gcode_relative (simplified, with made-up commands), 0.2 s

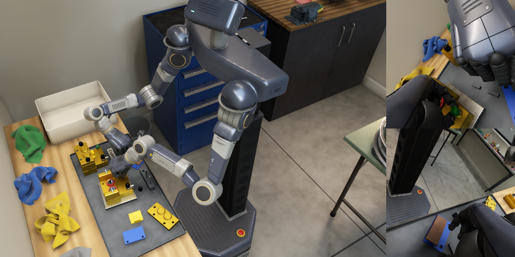R 400 -159 68, 0 0 -100, -59 81 0, 28, tips 15 17 125, 15 76 126, 6 44 74, -10 40 66, -21 39 60. L 459 -46 68, 2 -1 -100, -86 50 -2, 0, tips 9 -42 121, 21 -54 125, 6 -45 63, -10 -43 57, -22 -42 51. Base. Camera 638 915 1272, -34 -62 -71, -88 48 0

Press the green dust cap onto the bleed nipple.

T1 G91 G1 X0.4 Y-0.2 Z-0.2 A0.0 B0.0 C0.0 S27.2
T2 G91 G1 X0.3 Y-0.6 Z-3.9 A0.0 B0.2 C0.1 S0.1
T2 M100 (thumb) 0.9 -5.4 -2.8
T2 M100 (index) 1.6 7.1 -5.4
T2 M100 (ring) -0.5 -0.4 -1.0
